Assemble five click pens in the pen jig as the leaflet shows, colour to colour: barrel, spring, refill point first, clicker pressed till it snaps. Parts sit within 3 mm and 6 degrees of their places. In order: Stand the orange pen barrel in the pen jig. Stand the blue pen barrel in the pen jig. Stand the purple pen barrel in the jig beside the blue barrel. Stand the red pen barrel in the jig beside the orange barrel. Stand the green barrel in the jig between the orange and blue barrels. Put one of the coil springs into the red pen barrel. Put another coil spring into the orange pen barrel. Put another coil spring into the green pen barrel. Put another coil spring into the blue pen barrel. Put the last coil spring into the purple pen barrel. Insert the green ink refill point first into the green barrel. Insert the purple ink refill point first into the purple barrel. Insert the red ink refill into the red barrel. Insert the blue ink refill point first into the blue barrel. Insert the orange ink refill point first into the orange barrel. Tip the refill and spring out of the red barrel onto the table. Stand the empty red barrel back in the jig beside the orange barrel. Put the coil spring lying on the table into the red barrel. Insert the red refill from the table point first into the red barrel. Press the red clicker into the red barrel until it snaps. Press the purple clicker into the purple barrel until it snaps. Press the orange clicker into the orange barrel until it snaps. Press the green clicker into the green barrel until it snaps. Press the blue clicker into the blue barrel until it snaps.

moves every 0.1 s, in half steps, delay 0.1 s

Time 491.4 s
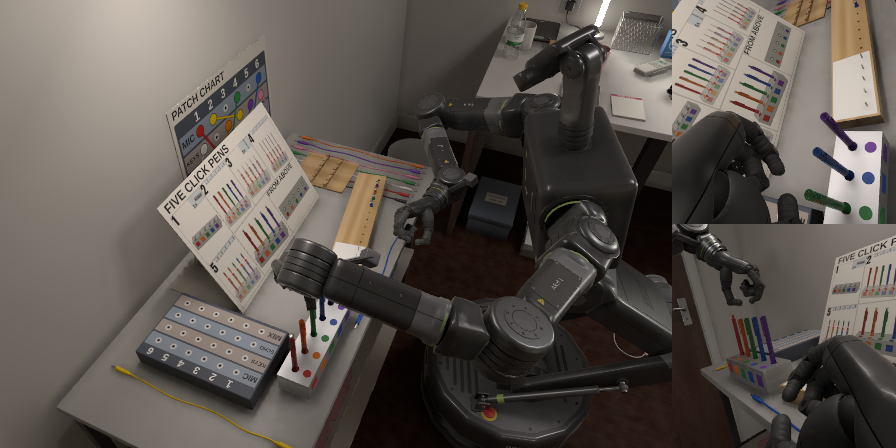C545 R544711448485545412412454492004t517533606i518561608m506543574r490540566l479539560e572700571 L488685396500600499527499404008t517470606i518436608m506457574r490460566l479461559e562654350

L539496612502482500500e504488501
L537498610500482500500e497484508
L539498612500482500500e490482515
L539498612502482500500e487474520
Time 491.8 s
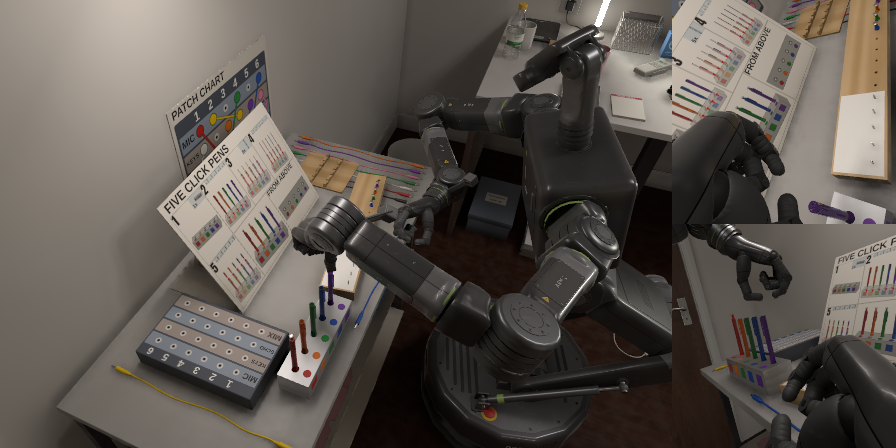C545 R544711448485545412412454492004t517533606i518561608m506543574r490540566l479539560e572700571 L495686418500600499539499408008t517470606i518436608m506457574r490460566l479461559e564652350

L539500612502482500500
L537504610500480500500
L538510608500480500500
L538516608500482500500e469468550
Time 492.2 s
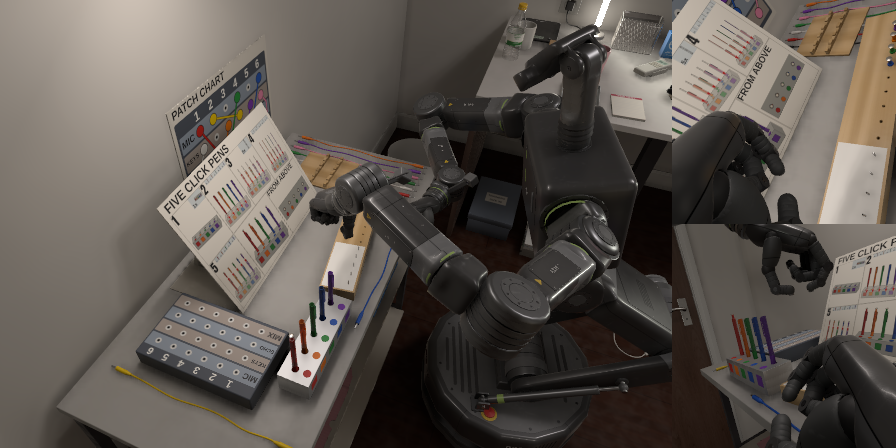C545 R544711448485545412412454492004t517533606i518561608m506543574r490540566l479539560e572700571 L503686439500600499551499414008t517470606i518436608m506457574r490460566l479461559e560646355

L537522610502482500500e468462560
L538528608502482502500e466462568
L536532604500482502500e465464578
L536534604500480500500e466464586
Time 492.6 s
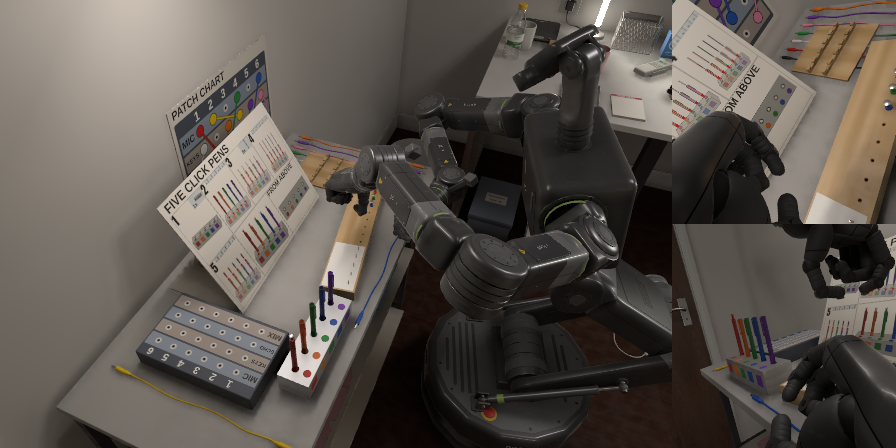C545 R544710448485545412412454492004t517533606i518561608m506543574r490540566l479539560e572700571 L510692461500600499561500421008t517470606i518436608m506457574r490460566l479461559e554639367

L536536604500480500500e466468598
L536534604502480500500e469474605
L536534604502482500500e471484607
L536534604502482500500e476490616
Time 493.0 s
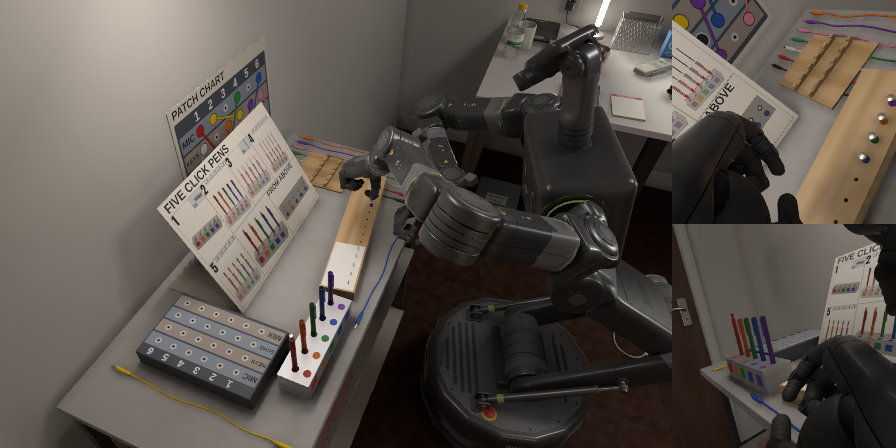C545 R544711448485545412412454492004t517533606i518561608m506543574r490540566l479539560e572700571 L516698479500600499570499428008t517470606i518436608m506457574r490460566l479461559e547632386

L536536604500482500500e481496623
L536536604500480500500e487502621
L535534600500482500500e494510620
L531532585502484502500e500512603
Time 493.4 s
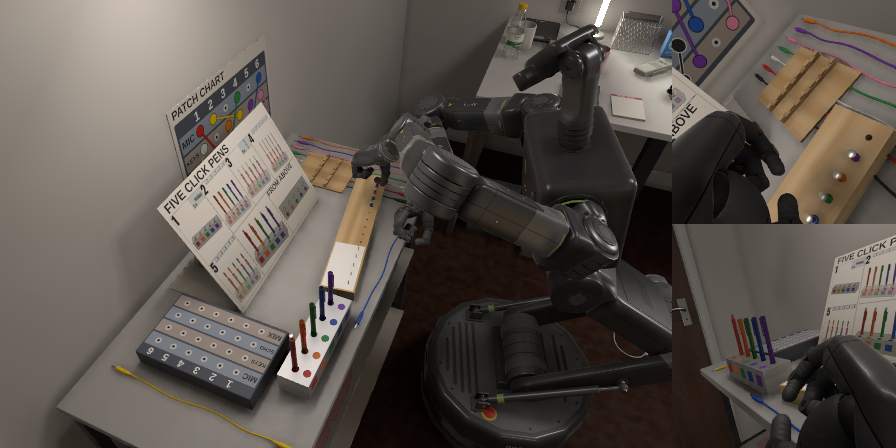C545 R544711449485545412412454492004t517533606i518561608m506543574r490540566l479539560e572700571 L523706502501600499579499439008t517470606i518436608m506457574r490460566l479461559e544631409

L525530566502488502500
L515528538502492500500
L508526517500496500500e490530527
L502516502
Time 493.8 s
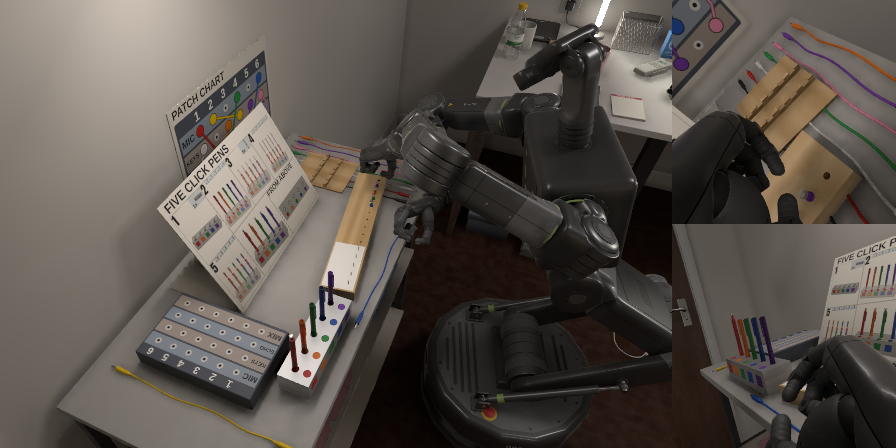C545 R544711449485545412412454492004t517533606i518561608m506543574r490540566l479539560e572700571 L528713514500600499583499445008t517470606i518436608m506457574r490460566l479461559e544634426

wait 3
L502498498
hold
L501498496
L501500496
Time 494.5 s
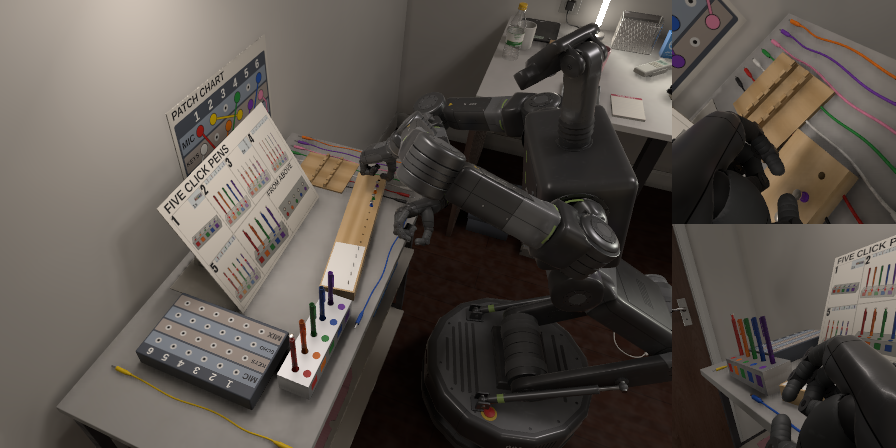C545 R544711449485545412412454492004t517533606i518561608m506543574r490540566l479539560e572699571 L528715515500600499584499445008t517470606i518436608m506457574r490460566l479461559e543637427

hold
hold
hold
L503512496502500500500
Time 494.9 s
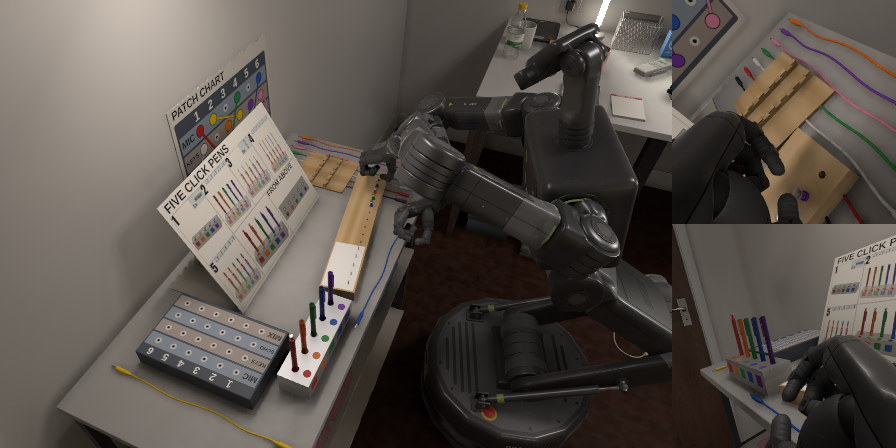C545 R544711449485545412412454492004t517533606i518561608m506543574r490540566l479539560e572699571 L528715514500600499584499445008t517470606i518436608m506457574r490460566l479461559e543637427

L503526494
L503532494
L501528496
L502516498
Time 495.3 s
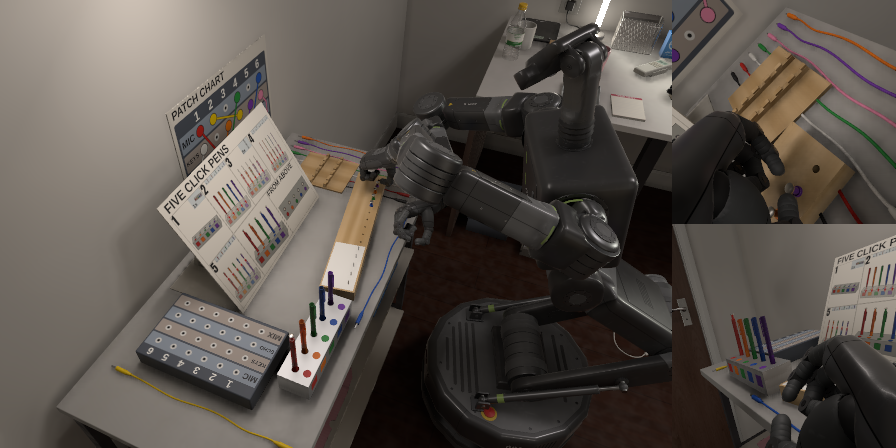C545 R544711449485545412412454492004t517533606i518561608m506543574r490540566l479539560e572699571 L528719514500600500584500445008t517470606i518436608m506457574r490460566l479461559e541639427

L502506498
hold
hold
L500500498502502502500t500495500i501505500
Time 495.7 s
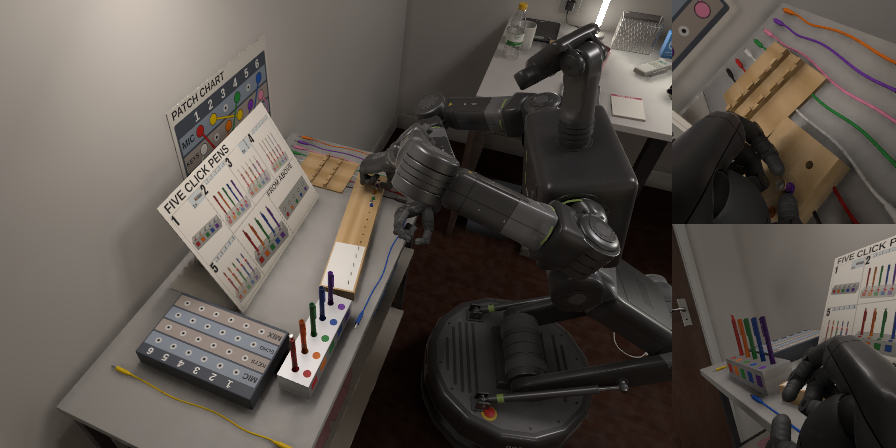C545 R544711449485545412412454492004t517533606i518561608m506543574r490540566l479539560e572699571 L528722514500600500584500445008t517470606i518436608m506457574r490460566l479461559e541641427

hold
L500500498i500505500
Li500505500
Lt500499500i500505500
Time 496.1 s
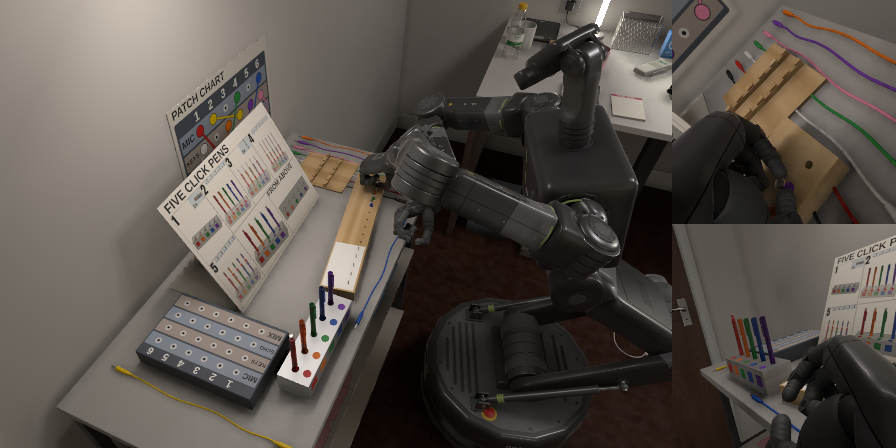C545 R544711449485545412412454492004t517533606i518561608m506543574r490540566l479539560e572699571 L528722514499600501583501444001t517465606i518441608m506457574r490460566l479461559e541641427

Lt500498500i501506500
Lt500499500i500501499
Lt501500499i501502498
Lt501498498i501504497m500500497r500500497l501500497
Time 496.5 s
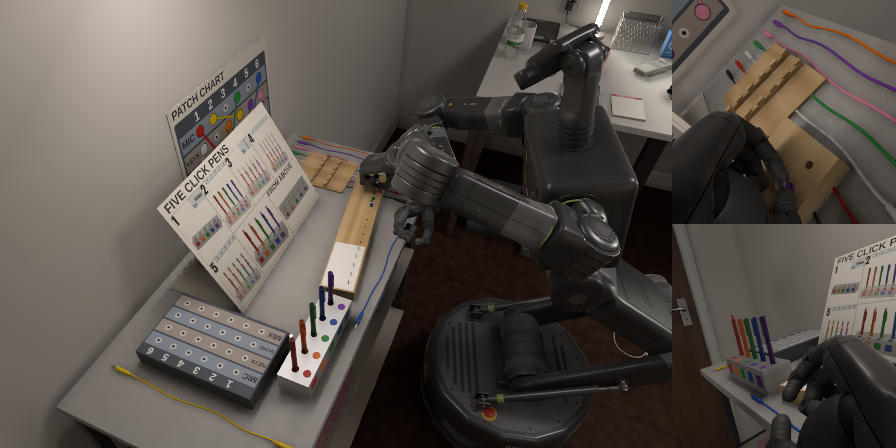C545 R544711449485545412412454492004t517533606i518561608m506543574r490540566l479539560e572699571 L528722514499600501583501444000t517464607i519444609m506457574r490460566l479461559e541641427

L502496498
L502484498t500496498i500504498m500500497r500500497
L502472498m500500497r500500497l500500498
L502464498m500500497l500500498
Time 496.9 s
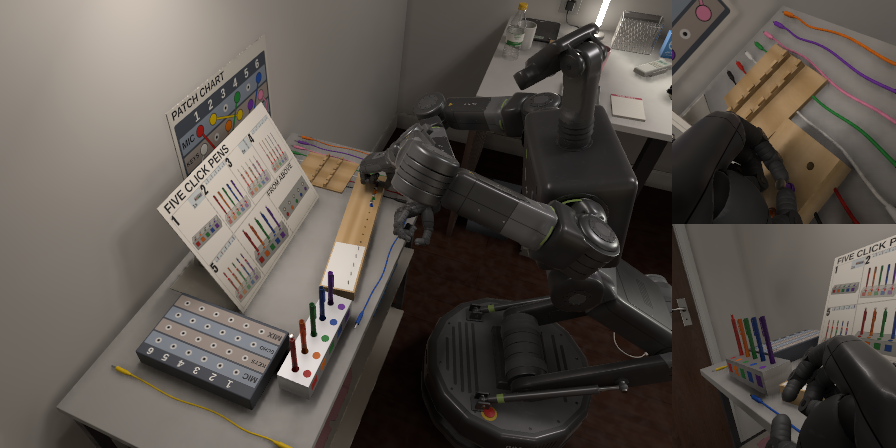C545 R544711449485545412412454492004t517533606i518561608m506543574r490540566l479539560e572699571 L528721514499600501583501444000t518465606i519445608m506457571r490460563l479461556e541641427

L502462498m500500497r500500497l500500498e509478495
L502458498m500500497l500499498
L501454496500504500500
L495448479500508500500m500499498r499499498l500499499
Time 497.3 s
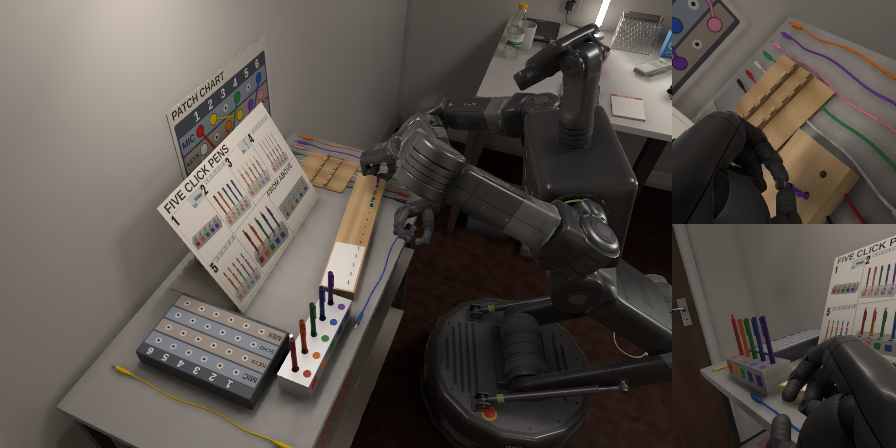C545 R544711449485545412412454492004t517533606i518561608m506543574r490540566l479539560e572700571 L528713514499600501583501444000t518465606i519445608m506457567r491460559l479460554e542637426

L488444458500512500500
L480450427500514498500e502480409
L473458401500518498500m500500499r500498499l500499499e503490387
L469466387500518500500e509496372
